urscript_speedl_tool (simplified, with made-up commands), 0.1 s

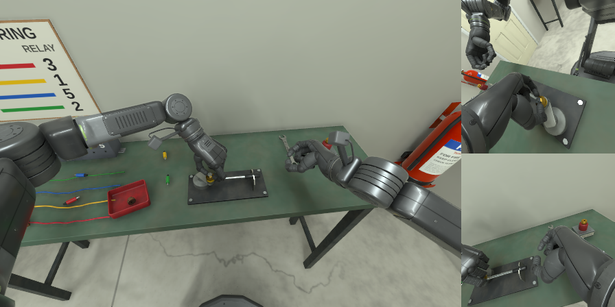R 150 404 364, -71 64 28, 37 0 93, 5, tips 17 33 106, 18 62 108, 7 44 74, -10 41 66, -21 39 59. L -58 481 364, 0 100 -1, -87 1 50, 9, tips 19 -29 106, 19 -61 108, 7 -45 63, -10 -43 56, -22 -41 51. Head 2 45. Camera 1405, 0 72 69, 100 0 0

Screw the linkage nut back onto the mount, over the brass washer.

right: speedl(in_tool([0.000, 0.000, 0.000, 0.00, 0.00, 0.00]), a=5)
right: rq_move(242)
right: set_thumb([0.000, 0.000, 0.000])
right: set_index([0.000, 0.000, 0.000])
right: set_middle([0.000, 0.000, 0.000])
right: set_ring([0.000, 0.000, 0.000])
right: set_little([0.000, 0.000, 0.000])
left: speedl(in_tool([0.002, 0.010, 0.002, 0.01, 0.00, -1.77]), a=5)
left: rq_move(227)
left: set_thumb([0.000, 0.000, 0.000])
left: set_index([0.000, -0.015, 0.000])
left: set_middle([0.000, -0.002, 0.014])
left: set_ring([0.001, 0.013, 0.012])
left: set_little([0.000, 0.000, 0.000])
set_head([0.00, 0.00])
